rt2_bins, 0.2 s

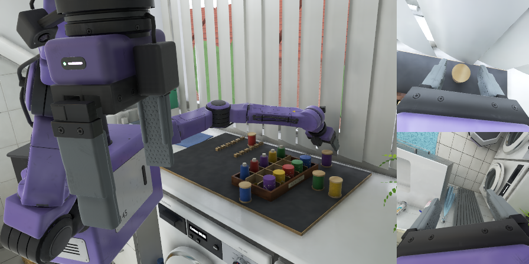R 403 -410 494, 0 0 -100, 0 100 0, 94. L 626 669 104, 33 61 -72, 88 -48 0, 64. Base. Camera 546 -631 622, -32 89 -33, 95 31 -7

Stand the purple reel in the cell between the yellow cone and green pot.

0 128 128 128 128 128 128 0 128 128 115 128 128 128 81 128 128 128
